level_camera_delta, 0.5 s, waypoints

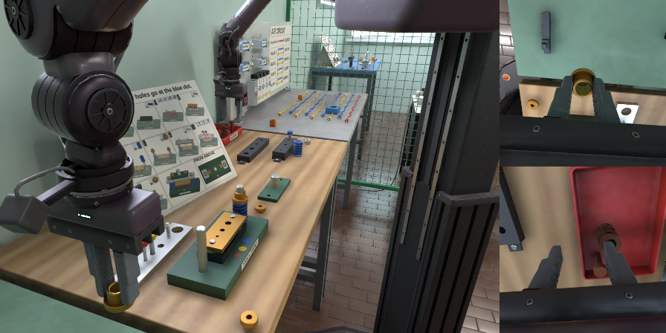R -66 334 1276, 0 100 0, -93 0 38, 49. L -149 280 313, 0 100 0, -93 0 36, 23. Base. Camera 427, 0 39 92, 100 0 0

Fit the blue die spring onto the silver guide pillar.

R648481393499498500503 L500500500500500500477 B500500500
